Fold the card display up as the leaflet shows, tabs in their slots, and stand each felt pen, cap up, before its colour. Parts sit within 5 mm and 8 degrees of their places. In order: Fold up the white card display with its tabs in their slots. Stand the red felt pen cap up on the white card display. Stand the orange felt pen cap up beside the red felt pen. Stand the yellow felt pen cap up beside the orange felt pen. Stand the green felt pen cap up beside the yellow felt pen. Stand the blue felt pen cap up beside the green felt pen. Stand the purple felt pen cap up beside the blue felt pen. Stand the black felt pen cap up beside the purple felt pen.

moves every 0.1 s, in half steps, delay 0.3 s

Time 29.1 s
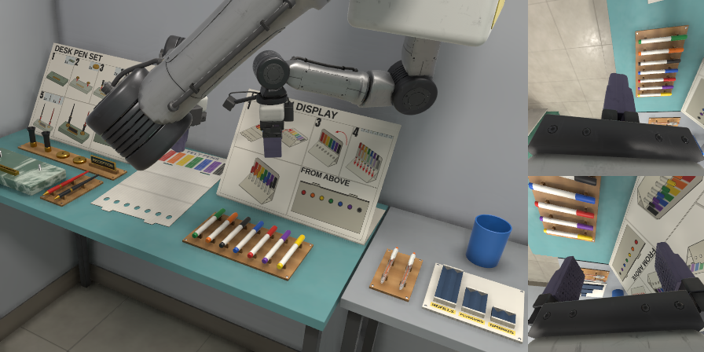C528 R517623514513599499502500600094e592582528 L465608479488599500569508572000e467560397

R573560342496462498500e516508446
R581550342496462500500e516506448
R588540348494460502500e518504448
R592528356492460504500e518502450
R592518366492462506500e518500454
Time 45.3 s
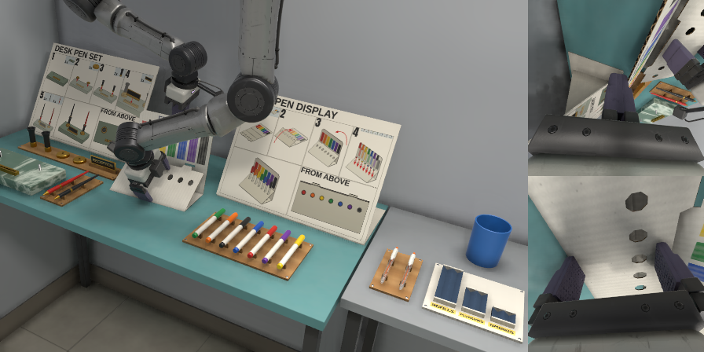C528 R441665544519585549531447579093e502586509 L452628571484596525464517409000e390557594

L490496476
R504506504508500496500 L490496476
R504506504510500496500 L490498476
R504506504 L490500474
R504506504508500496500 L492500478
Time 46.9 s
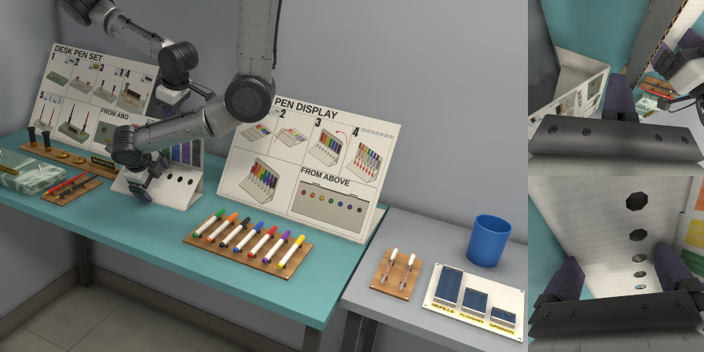C528 R441664544521581554530442576093e501586508 L448626562484596525464517409000e389559591

R502488486502502498460 L500466506500500498540
R508472456492516502460 L488462496500494494540e484486514
R518462426480534506500 L468468478500490492540
R532460412472544506460 L454478462500488488540
R544464412470546506460 L446492450500486486540
R556468418468548506460 L440504446500486486540
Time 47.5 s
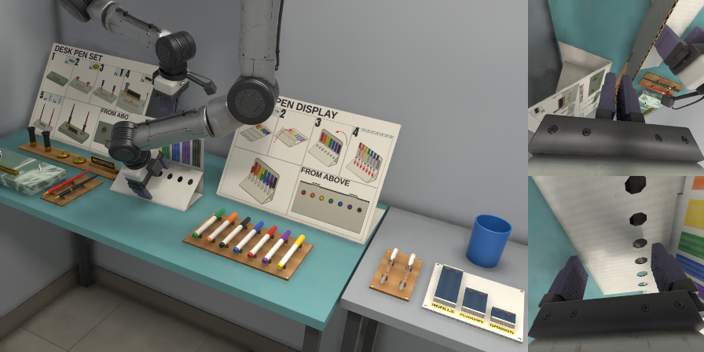C528 R442660538525584549537445575080e502586505 L446619561486596524467518408011e387557593

R566474422468548508466e554484442 L440512442500486486540
R574480428468548508500e560480448 L442520442500480480540
R580484434468548506500e564474448 L444524444500476476540
R586488438468550506500e566470448 L442526444498472472533
R590492444468548508500e570466452 L442528444498470470500
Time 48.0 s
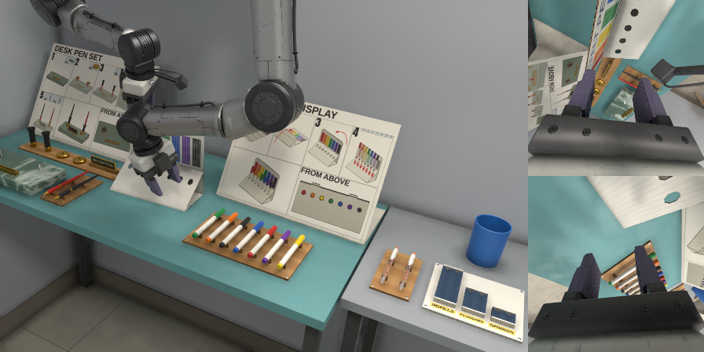C528 R455651515531595510571470564042e513584487 L431619548496597523482522404056e372561588

R592496450468548508500e570462460 L444530446500468468500
R592500452468548506500 L446530448500468466500e396502414
R588504456468548506500 L446530450500468466500e398494410
R582508460468548508500 L446530450500466466500
R580512468468548508500 L450528454500466466500e422482416
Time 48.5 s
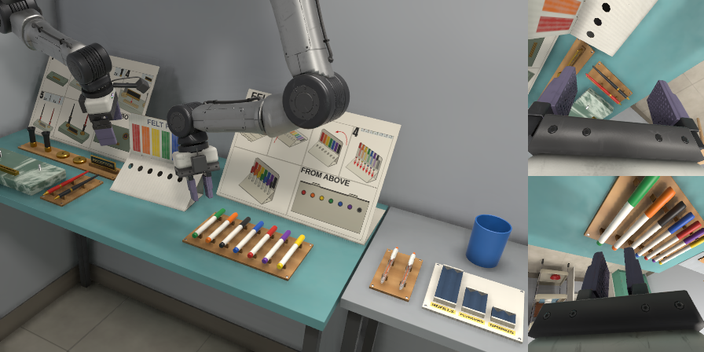C528 R479649500519593469595491531023e532575474 L416626533517596524515521404093e349565574

R576518472468548508500 L450528454500468466500e430480416
R568522474468546508500 L450526454500470468500
R566526480468546508500 L454524460500472470500
R560530488470546508500 L462520468500476474500
R550530492474542506500 L470516474500480480500
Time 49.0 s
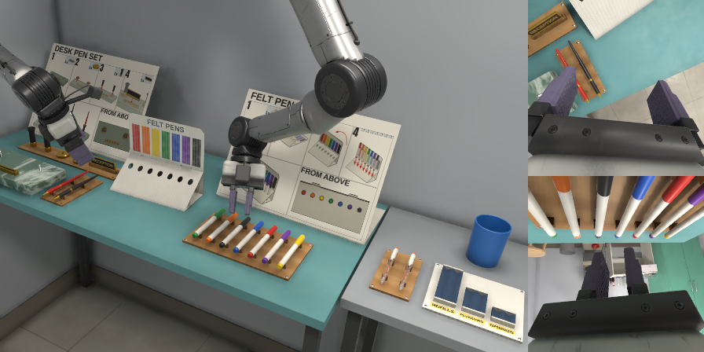C528 R501652490492580440599501488023e546566469 L402634520537587532549511414093e325561551

R528518496484526504500 L484508484500488488500
hold
R500500500
hold
L500500500
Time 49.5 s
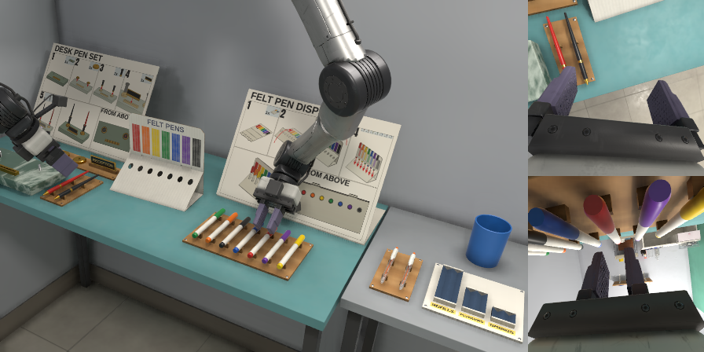C528 R513658487466564431590500455023e548565471 L394638513546580539565500424093e319559540

hold
R500510500
R500526500
R498536500
R500536500
R500526500
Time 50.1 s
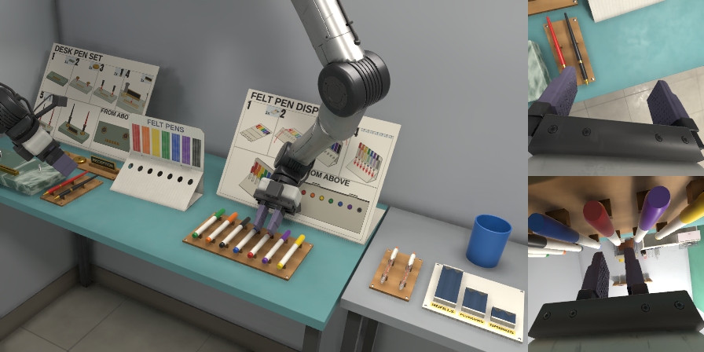C528 R513660487466564431590500456023e547566471 L394638513546580539564500424093e319559540

R500512500
hold
hold
R500500500500500500477
hold
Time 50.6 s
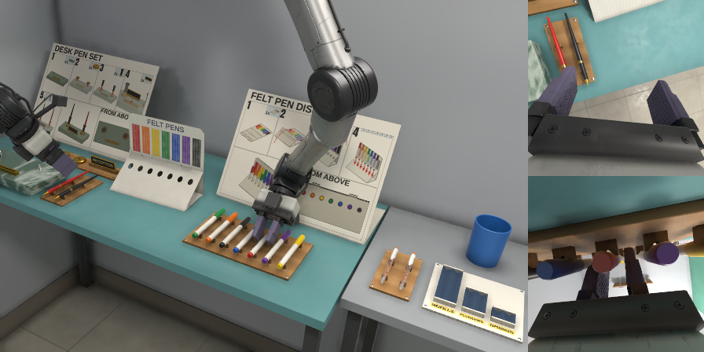C528 R513666487466564431590500456023e543570474 L394638513546580539564500424093e319559541

hold
hold
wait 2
R500498502
R500488502
R496472502502498498500
